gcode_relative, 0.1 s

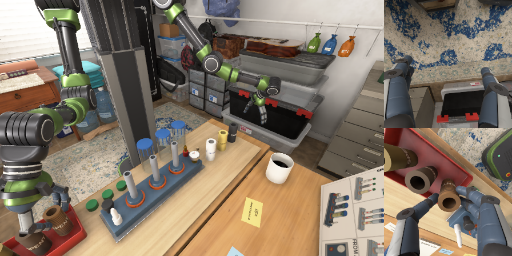R 622 -421 939, 0 0 -100, -80 60 0, 30, tips 0 -24 145, 12 23 146, -12 23 147. L 442 593 790, 0 0 -100, -100 0 0, 126, tips 0 75 145, 12 -74 147, -12 -74 147. Base. Camera 1014 -248 1383, -68 44 -59, 55 84 -1

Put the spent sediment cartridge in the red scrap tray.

T1 G91 G1 X0.2 Y0.1 Z-1.3 A0.0 B0.0 C0.0 S14.8
T1 M100 (thumb) 0.0 -4.0 2.0
T1 M100 (index) 0.0 4.0 2.0
T1 M100 (middle) 0.0 4.0 2.0
